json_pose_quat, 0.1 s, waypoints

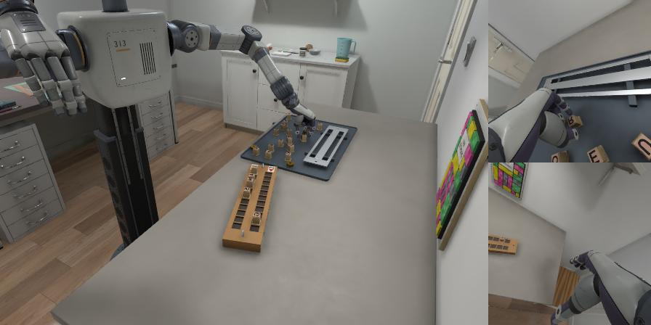R 469 -328 1261, 0 0 -100, 100 0 0, 96, tips 15 -12 123, 21 106 124, 4 106 125, -13 107 122, -28 104 102. L 435 531 896, 0 0 -100, -63 -78 0, 16, tips 15 -25 125, 15 -69 126, 6 -44 74, -10 -40 66, -22 -39 59. Base. Camera 1046 -487 1434, -59 63 -50, 73 69 1
{"right": {"position": [0.469, -0.328, 1.261], "rotation": [0.000, -0.707, -0.707, 0.000], "gripper": 0.096, "thumb": [0.015, -0.012, 0.123], "index": [0.021, 0.106, 0.124], "middle": [0.004, 0.106, 0.125], "ring": [-0.013, 0.107, 0.122], "little": [-0.028, 0.104, 0.102]}, "left": {"position": [0.435, 0.531, 0.896], "rotation": [0.001, 0.943, -0.332, 0.000], "gripper": 0.016, "thumb": [0.015, -0.025, 0.125], "index": [0.015, -0.069, 0.126], "middle": [0.006, -0.044, 0.074], "ring": [-0.010, -0.040, 0.066], "little": [-0.022, -0.039, 0.059]}, "base": [0.000, 0.000, 0.000]}

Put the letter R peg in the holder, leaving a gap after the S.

{"right": {"position": [0.469, -0.327, 1.261]}, "left": {"position": [0.435, 0.531, 0.889], "rotation": [0.000, 0.942, -0.337, 0.001], "gripper": 0.015, "thumb": [0.015, -0.024, 0.125], "middle": [0.006, -0.044, 0.075], "little": [-0.021, -0.039, 0.059]}}
